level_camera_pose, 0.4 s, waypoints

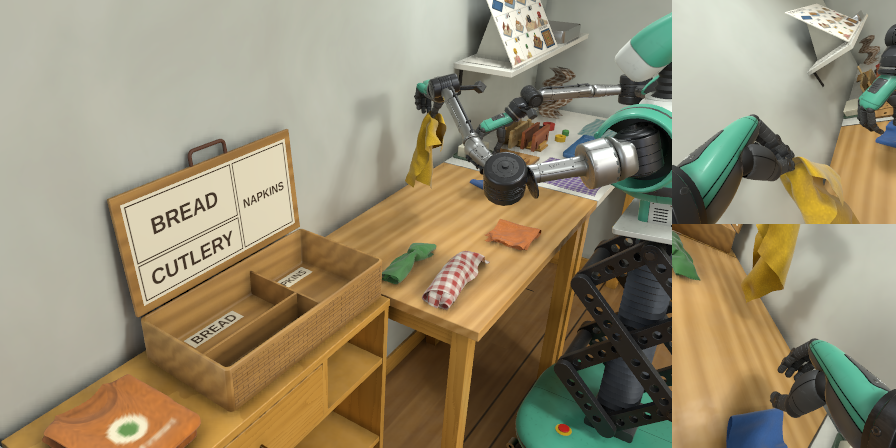R 484 761 1944, -11 99 0, -99 -11 1, 30, tips 15 24 125, 21 69 126, 4 70 126, -13 70 121, -28 71 109. L 279 570 1793, -3 88 47, 5 47 -88, 0, tips 15 -37 126, 21 -49 125, 4 -50 126, -12 -47 122, -28 -49 109. Base. Camera 1712, 0 46 89, 100 0 0
R621690736489599500401489501030t500500500i500500500m500500500r500500500l500500500 L570643698497588547505547412000t500500500i500500500m500500500r500500500l500500500 B500500500

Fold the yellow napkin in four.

R621690736489599500401489501031 Lt503471488i498513494m501506497
